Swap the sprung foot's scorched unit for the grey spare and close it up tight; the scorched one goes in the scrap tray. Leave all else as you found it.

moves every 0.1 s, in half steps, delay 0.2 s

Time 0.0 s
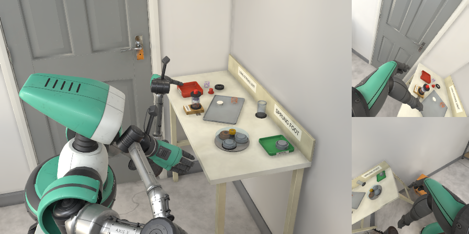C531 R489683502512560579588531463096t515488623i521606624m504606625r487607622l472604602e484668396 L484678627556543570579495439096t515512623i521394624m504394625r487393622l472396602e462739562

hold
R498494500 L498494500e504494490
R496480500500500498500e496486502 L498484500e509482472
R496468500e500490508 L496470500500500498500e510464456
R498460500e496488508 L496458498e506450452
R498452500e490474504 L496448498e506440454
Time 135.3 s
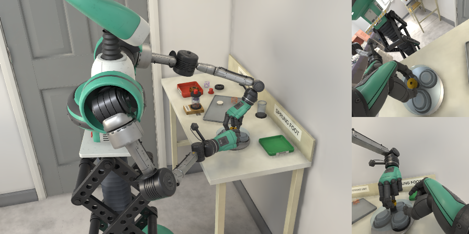C531 R550731597537546581586450489021t516522624i515572626m507544574r490540566l479539559e475704488 L554735619500600500591500541032t514477624i523430626m507430625r490457557l477458552e502662637

L500498500497384501500m500499500l501502506e427506610
L500496500497384501500t501500500m500501500r500501504l501501504
L500496500497384501500i501500500l501501503
L502496501498388499500m500501500r500500502l500500501
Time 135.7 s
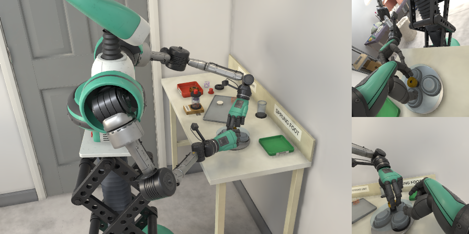C531 R550731597537546581586450489021t516522624i515572626m507544574r490540566l479539559e475704488 L555735620500600501533499595043t514482624i523424625m507423625r490460563l478460557e488663661

L500498500498394499500l500500501e429476564
L500498500498402499500
L500498500498416499500
L498498499498426499500
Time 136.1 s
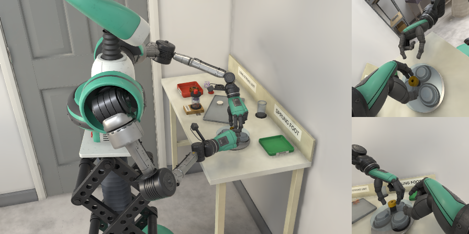C531 R550731597537546581586450489021t516522624i515572626m507544574r490540566l479539559e475704488 L555735620499600501466499594043t515482624i524424625m507424625r490460566l478461559e476661672

L497500498498430499500
L498500496498430499500
L499500497499430502500
L500500500499428502500
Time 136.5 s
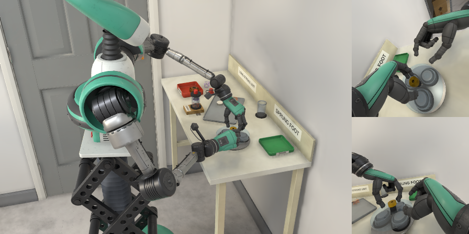C531 R550731597537546581586450489021t516522624i515572626m507544574r490540566l479539559e475704488 L554735620500600500421499561043t515482624i524424625m507425625r490460566l478461559e470657677

L500502500502414501500
L500500500502398501500
L500500500502388501500
L500500500502384501500
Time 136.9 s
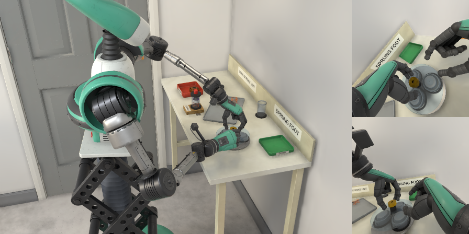C531 R550731597537546581586450489021t516522624i515572626m507544574r490540566l479539559e475704488 L554735620499600500401499512043t515482624i524424625m507425625r490460566l478461559e469660677

L500502500502384501500e559544433
L498502499502384501500
L497500501502384504500
L496502499502386504500
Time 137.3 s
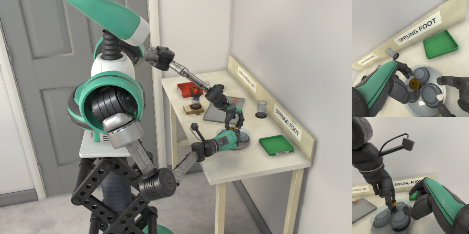C531 R550731597537546581586450489021t516522624i515572626m507544574r490540566l479539559e475704488 L555735620500600499422500437043t515482624i524424625m507425625r490460566l478461559e478670667

L495500497502406504500e543524428
L497502493502434504500
L499500494501464503500
hold
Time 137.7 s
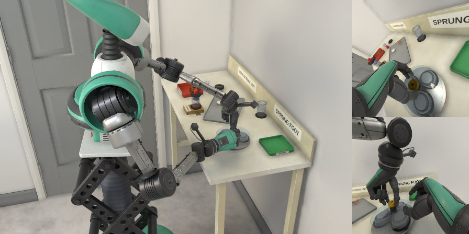C531 R550731597537546581586450489021t516522624i515572626m507544574r490540566l479539559e475704488 L554735620501600500487500401043t515482624i524424625m507425625r490460566l478461559e487677651

L497500501
L499500502500500500500
Lt500499500i500501500m500501500
L499500497t500493500i500507500m500507500
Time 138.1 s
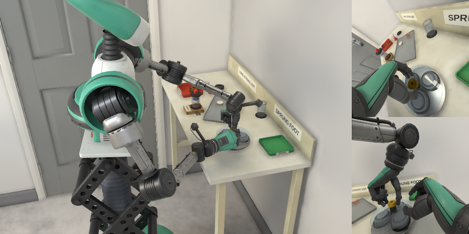C531 R550731597537546581586450489021t516522624i515572626m507544574r490540566l479539559e475704488 L554735619500600500503500400043t515482624i524424625m507425625r490460566l478461559e490678647

L501500496500502500500t500498500i500501500m500501500
L499500494t500492499i499503500m500503500r500500499l500500499
L498498496500502500500t500498500i500503500m500503500r500500501l501500500
L498498496500502500500t500496500i500505500
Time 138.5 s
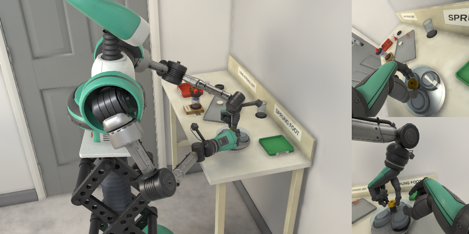C531 R550731597537546581586450489021t516522624i515572626m507544574r490540566l479539559e475704488 L554735619500600500503500400035t515478624i524429625m506429625r490460566l478461559e490678647

L498500499500504500500t500502500i500505500m500504500r500500501l500500501
L500500500500522500500t500496500i500502500m500502500
L500500500500546500500t501489498i499505499m500505499r500500497l500500498
L502498501498576499500t501486497i499506498m500505498
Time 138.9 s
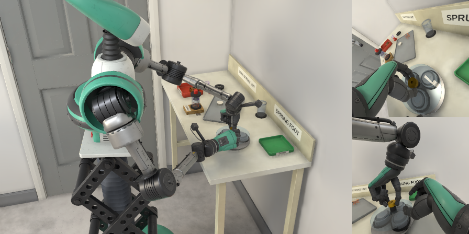C531 R550731597537546581586450489021t516522624i515572626m507544574r490540566l479539559e475704488 L554735619500600500501500400029t515476624i524431625m506432625r490460566l479461559e490678647

L501498503498598499500t500492498i499505499m500503499r500500497e461466577
L501498503499610497500t501490497i499505498m500504498r500500497l501499497
L501498503499614497500t501488497i499506498m500505498r500500497
L502496501498614499500t501486496i499507498r500500497
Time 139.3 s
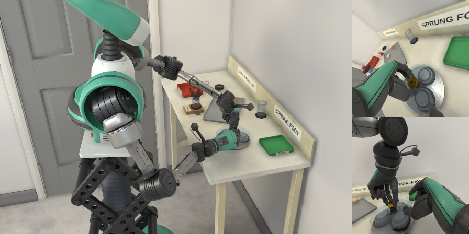C531 R550731597537546581586450489021t516522624i515572626m507544574r490540566l479539559e475704488 L554735619500600500454500411026t515473624i524432625m506433625r490460564l479461558e484674658

L502496501498614499500t502484496i499509498m499506498r500500497l500500498e446452563
L503496499498612499500t502482495i499510498m499507498l500500498
L501496498497610498500r500499497l500500498e469452537
L501494498497598498500t502481494i499512497m500509497l500499498
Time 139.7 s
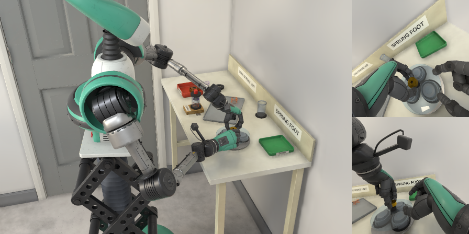C531 R550731597537546581586450489021t516522624i515572626m507544574r490540566l479539559e475704488 L554736619499600501404499472025t515473624i523432625m506434624r490460560l479460555e473666672

L501494498498582496500r500499498
L501494498499572497500
L501494498499568497500r499499499l500499499
L501494498498568499500
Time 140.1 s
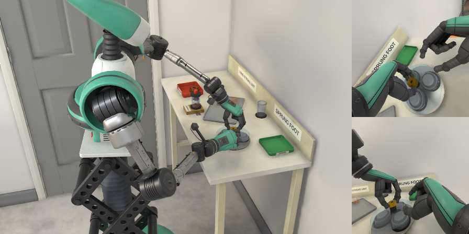C531 R550731597537546581586450489021t516522624i515572626m507544574r490540566l479539559e475704488 L554736619499600500408499540024t515472624i524432625m505434625r490459558l479459552e469658677

L500494500498570499500e520502487
L498494499500574500500r500499499
L498496499501586498500e543514468
L497496498498600499500t501483495r500499499
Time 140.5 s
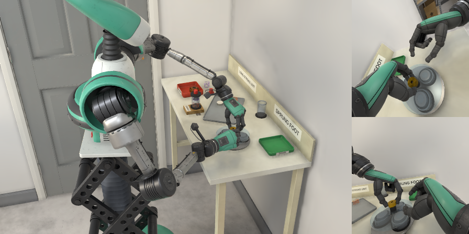C531 R550731597537546581586450489021t516522624i515572626m507544574r490540566l479539559e475704488 L554736619499600500438499578024t515472624i524432625m506434625r490458557l478458551e472657676

L497496498498610499500
L495496497500614500500
L495496497501616498500t502486496i499510497m500507497e581502410
L494496498501616498500t502489497i499508498m501506498
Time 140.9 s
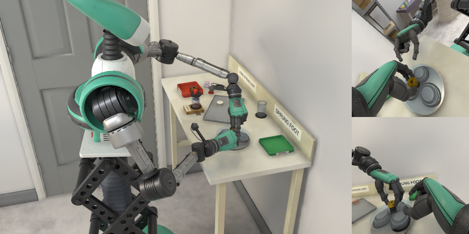C531 R550731597537546581586450489021t516522624i515572626m507544574r490540566l479539559e475704488 L554736619500600500510500599024t514472624i524432625m506434625r490457556l478458551e487662662

L494496501503616499500t503486496i499508498
L494498501503612499500t504484496i499509498m500507498
L496496502503588499500t504481495m500508497
L498496503502560501500
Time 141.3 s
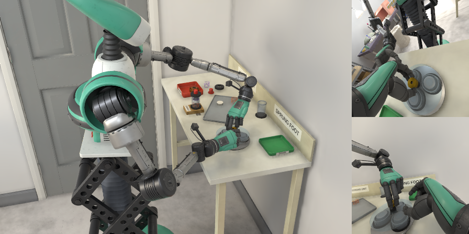C531 R550731597537546581586450489021t516522624i515572626m507544574r490540566l479539559e475704488 L554736619501600499579500561025t514473624i524433625m506434625r490457556l478458551e500662642

L498498506503532502500t502482495m500505498
Lt502484496i498508498
L498496506503502499500t502486496i498507498m500504498
Lt503487497i499506498m500504498
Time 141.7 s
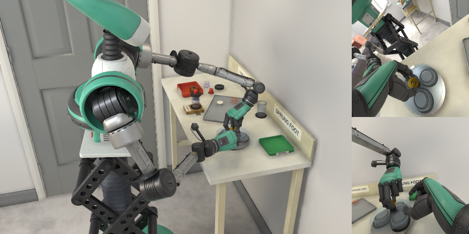C531 R550731597537546581586450489021t516522624i515572626m507544574r490540566l479539559e475704488 L554736618499600499596501528024t515473624i524433625m506435625r490457556l478458551e503662635

Lt503488497
Lt502491498i499505499m500503499
Lt500497500i499502500m500501500
L498498506503498499500t499500500i499500500m500499500
Lt500501500i500499500m500499500
L498498506503492499500t500501500i500498500m500498500
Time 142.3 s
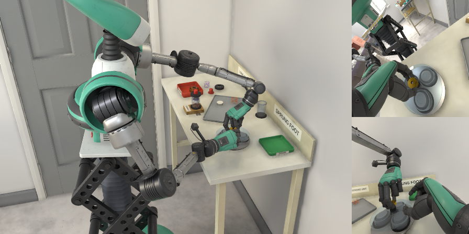C531 R550731597537546581586450489021t516522624i515572626m507544574r490540566l479539559e475704488 L554735618499600499596501527026t515474624i523433626m506434625r490457556l478458551e503662634

L501500506501472498500t501502500i500497500m500498500e495494523
L501500506500448500500t501505500i500494500m500494500r500501501l500501501
L499500504500420500500t501506500i500494500m500492500r500503503l500500503
L498500503500398500500r500502506l500501504
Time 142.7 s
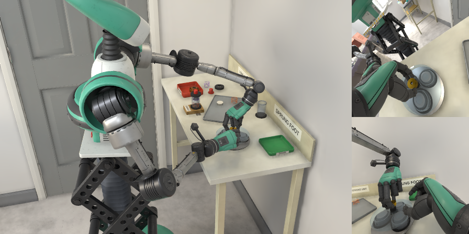C531 R550731597537546581586450489021t516522624i515572626m507544574r490540566l479539559e475704488 L554735619500600500594500535030t514476625i523431626m506431625r490457556l478458551e503661637

L498498503500386500500m500497500r500501504l501502506e433502612
L499498502497384501500m500500499r500500503
L497498501497384501500m500501500r500500502l500501502
L499498502498386499500r500500502l500500502e418486587
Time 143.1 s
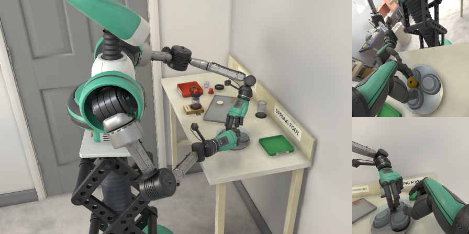C531 R550731597537546581586450489021t516522624i515572626m507544574r490540566l479539559e475704488 L554735620500600501553499585043t515481625i523425626m506424626r490460561l478459555e494662654

L500498500498390499500r500500502
L500500500498396499500r500500502
L498500499498410499500r500500502
L498498499498424499500r500500502l501501501
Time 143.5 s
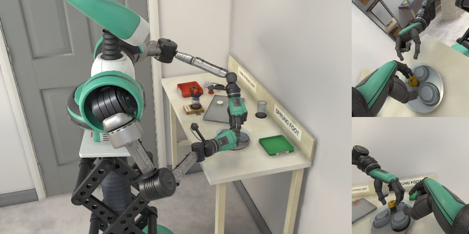C531 R550731597537546581586450489021t516522624i515572626m507544574r490540566l479539559e475704488 L554735620500600501476499597043t515482625i523425626m506424625r490460563l478460559e478659671

L499498497498432499500
L498500496499434502500
L498500496499434502500
L498500499499432502500
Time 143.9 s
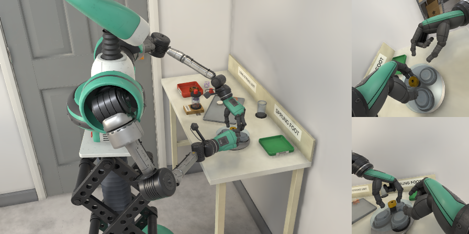C531 R550731597537546581586450489021t516522624i515572626m507544574r490540566l479539559e475704488 L554735620500600501427499568043t515482625i523425626m506424625r490460566l479461560e471655677

L500500500500428500500
L502500501500414500500
L501500498502398501500
L503500499502386501500e544538459
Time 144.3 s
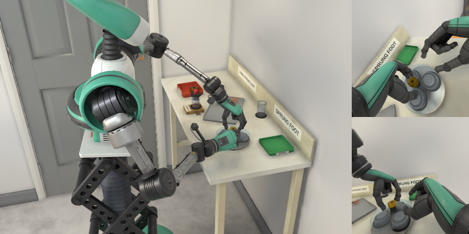C531 R550731597537546581586450489021t516522624i515572626m507544574r490540566l479539559e475704488 L554735620499600500403499526043t515482625i523425626m506424625r490460566l479461560e470657677

L501500498502384501500
L500500500502384501500
L498502499503384502500e561540425
L497502501502384504500
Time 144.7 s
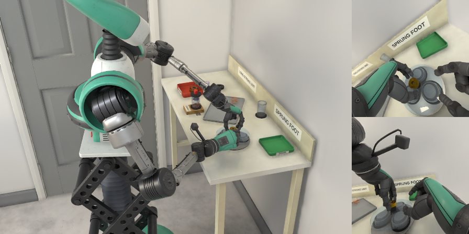C531 R550731597537546581586450489021t516522624i515572626m507544574r490540566l479539559e475704488 L554735620500600499417500444043t515482625i523425626m506424625r490460566l479461560e479667667

L498500499502388504500
L497502498502410504500
L496502495501436503500e529514449
L498500496501466503500
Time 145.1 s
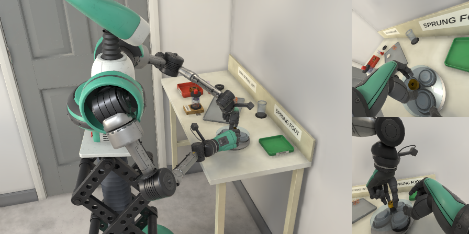C531 R550731597537546581586450489021t516522624i515572626m507544574r490540566l479539559e475704488 L554735620501600499474500404043t515482625i523425626m506424625r490460566l479461560e488673655

hold
L498500499500498500500
hold
hold
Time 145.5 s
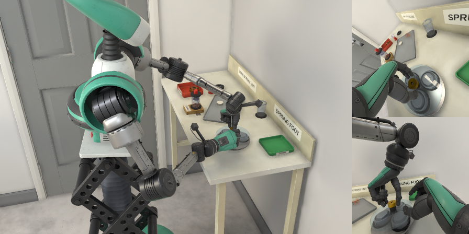C531 R550731597537546581586450489021t516522624i515572626m507544574r490540566l479539559e475704488 L554735619500600500503500400043t515482625i523425626m506424625r490460566l479461560e491675648

Lt500497500i500503500m500503500
L501500498500502500500t500495500i500506500m500505500
Lt500495500m500505500
L499500497500502500500t500495500i500506500m500505500
L499500497500502500500t500495500i500505500m500505500
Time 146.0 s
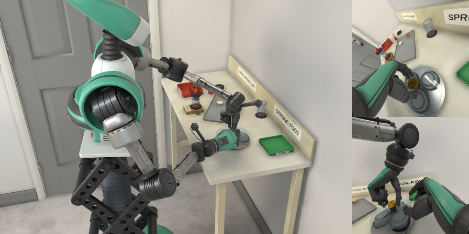C531 R550731597537546581586450489021t516522624i515572626m507544574r490540566l479539559e475704488 L554735619500600500503500400036t515479625i523428626m506428626r490460566l479461560e491675648

L498500499500506500500t500495500m500504500
L500498500500526500500t500495499i500503499m500502499l500500499
L500498500500552500500t501489497i499507498m500504498r500500497l500500497
L502498501500582500500t501485495i499509497m500506497l501500497
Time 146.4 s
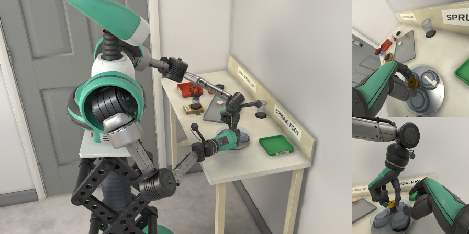C531 R550731597537546581586450489021t516522624i515572626m507544574r490540566l479539559e475704488 L554735619500600500501500400028t515475625i523432626m506433626r490460566l479461560e491675648

L501498503498602499500t501486496r500500497e459466576
L501498503499612497500t501484495i499510497m500506497r500500497l501499497
L501496503499614497500t502481494i499510497m500507497
L502496501498614499500t502480494i499511497m500508498r500500497e440456568
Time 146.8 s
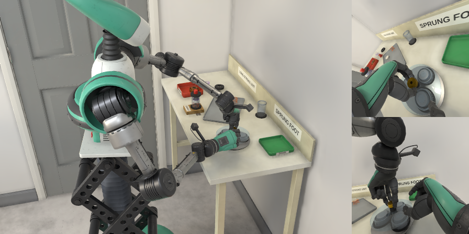C531 R550731597537546581586450489021t516522624i515572626m507544574r490540566l479539559e475704488 L554736619499600500451500413025t515473624i523433625m506434624r490460563l479461557e486671659

L502496501498614499500r500500497l500500498
L502494501498612499500i498512497l500500498
L500496500497608498500e471456533
L500494500497594498500t501482495i498512497r500499498l500499498
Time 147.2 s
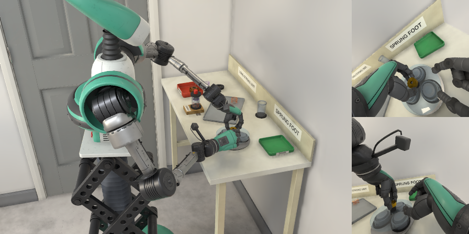C531 R550731597537546581586450489021t516522624i515572626m507544574r490540566l479539559e475704488 L554736619499600501403499475024t515473624i524433625m506435625r490460560l479460554e474662673

L500494500497576498500t501484495i499511497m500507497
L501494498498566499500t501485496
L502494501498564499500t501487497i499509498m500506498r499499499l500499499
L502494501499564497500t501488497
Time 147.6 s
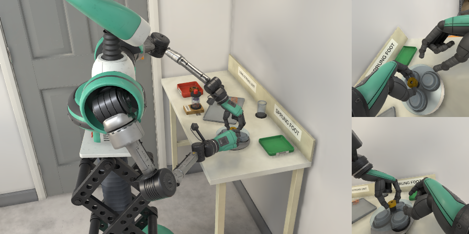C531 R550731597537546581586450489021t516522624i515572626m507544574r490540566l479539559e475704488 L554736619499600501409499542024t515472624i524433626m506434625r490459557l479460552e471655677

L502494501499564497500t501489497m500505498r500499499l500499499
L500494500500566500500t500491498i498508498r500498499
L500496500500582500500t500492498i498507498m500504498e530536469
L498496499500602500500t500493498
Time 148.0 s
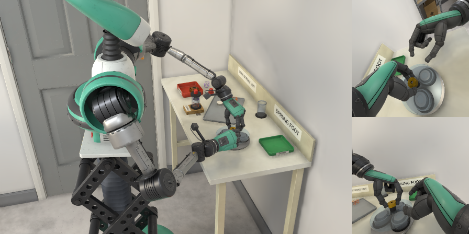C531 R550731597537546581586450489021t516522624i515572626m507544574r490540566l479539559e475704488 L554736619500600501437500577025t516472624i525432626m507434625r490459556l478458551e473655676

L498496499497612501500i499508498
L497496498499616502500t500492498i499509498m499505498
L496496499500616500500t501487496i499511497m499507497
L496496499501616498500t502487497m500507498e577496402
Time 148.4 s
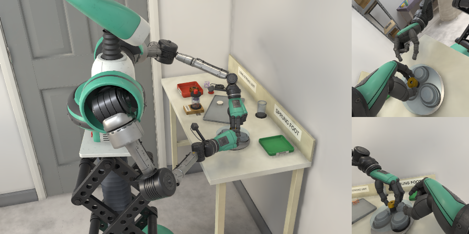C531 R550731597537546581586450489021t516522624i515572626m507544574r490540566l479539559e475704488 L554736619500600500498500600025t515473624i524432626m507433625r490457556l478458551e482662667

L496498499501614498500t502489498i499508498m500505499
L496496499503612499500t503488497e559484400
L496496502502590501500t503488497
L501496503502564501500i499506498
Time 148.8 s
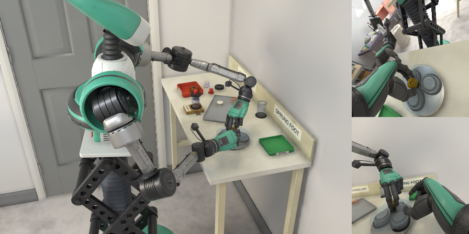C531 R550731597537546581586450489021t516522624i515572626m507544574r490540566l479539559e475704488 L554736619501600499572500570025t514474624i524434625m506434625r490457556l478458551e497663648

L501498503500534500500
Lt501491498i499505499m501502499
Lt500494499i499505499
Lt501492499
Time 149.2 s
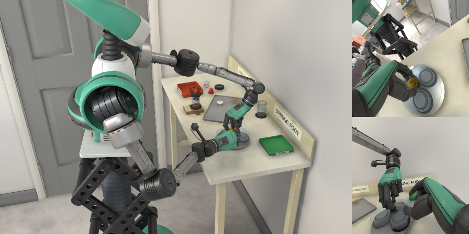C531 R550731597537546581586450489021t516522624i515572626m507544574r490540566l479539559e475704488 L554736619500600499596500528025t516474624i524434625m506435625r490457556l478458551e503661635

Lt501493499i499504499
Lt501497500i500502500m500501500
Lt500500499i500499500m499500500
L499498504501498498500t500501500i500499500m500499500
L499498504500494500500t500502500i500498500m500498500
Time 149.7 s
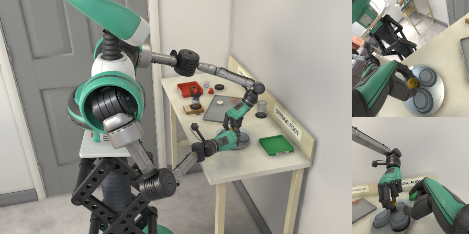C531 R550731597537546581586450489021t516522624i515572626m507544574r490540566l479539559e475704488 L554736619500600499596500527026t515474625i524433626m506434625r490457556l478458551e503661635

L501498503500474500500t501503500i500498500m500497500
L500500500500450500500t501505500i500495500m500495500r500500501l500500501
L499500502500422500500t500506500i500493500m500492499r500502504l500502504e475502567
L499500502499400502500t500504500m500494500r500501504l500501503
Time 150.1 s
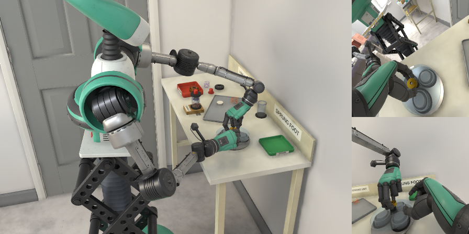C531 R550731597537546581586450489021t516522624i515572626m507544574r490540566l479539559e475704488 L554735619500600500594500534031t515476625i524431626m506431626r490457556l478458551e503661636

L499498502499388502500m500497500r500502507l501502505
L500498500499384502500l501500503e428498606
L500496500498384499500m500501500r500500504l500500503
L500498500498386499500r500500502l500500502
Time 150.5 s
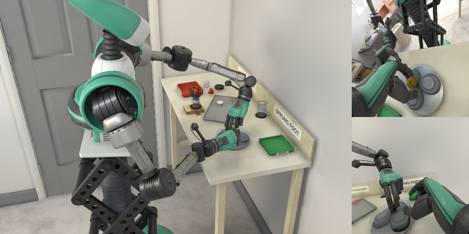C531 R550731597537546581586450489021t516522624i515572626m507544574r490540566l479539559e475704488 L554736620500600501554499584043t515481624i524424626m506424626r490459560l478460554e494662653

L500498500498390499500r500500502
L500498500498396499500l500500501e439472556
L499498497498408499500l500500501
L499498497498422499500
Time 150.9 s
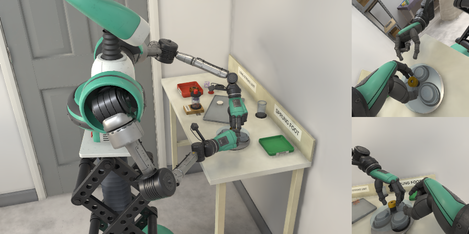C531 R550731597537546581586450489021t516522624i515572626m507544574r490540566l479539559e475704488 L554736620499600501478498597043t515482624i524424626m506425626r490459565l478460558e479660671

L498500496498432499500
L498500499497436501500
L499498497497434501500l501501501
L498500499499432502500
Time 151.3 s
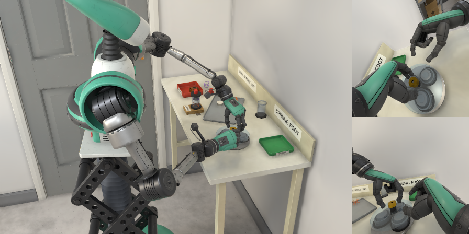C531 R550731597537546581586450489021t516522624i515572626m507544574r490540566l479539559e475704488 L554736620499600501427499569043t515482624i524424626m506425626r490459566l478460559e472654677

L499500497500432500500
L502500501502420501500
L503500499502402501500
L503502499502388501500
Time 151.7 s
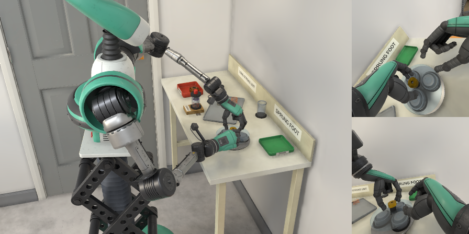C531 R550731597537546581586450489021t516522624i515572626m507544574r490540566l479539559e475704488 L554736619499600500404499528043t515482624i524424626m506425626r490459566l479461560e470656677

L501500498502384501500
L500500500502384501500e559540436
L499500502502384501500
L499500502503384502500
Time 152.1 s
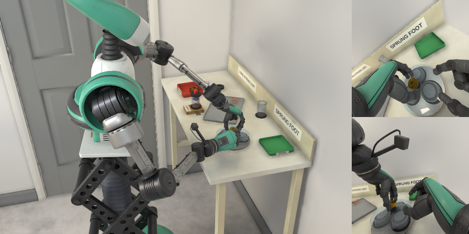C531 R550731597537546581586450489021t516522624i515572626m507544574r490540566l479539559e475704488 L554735619500600499415499447043t515482624i524424626m506425626r490459566l479461560e480666667

L497502501502384504500e553534415
L496502495502404504500
L497500493501432503500
L496502495501462503500
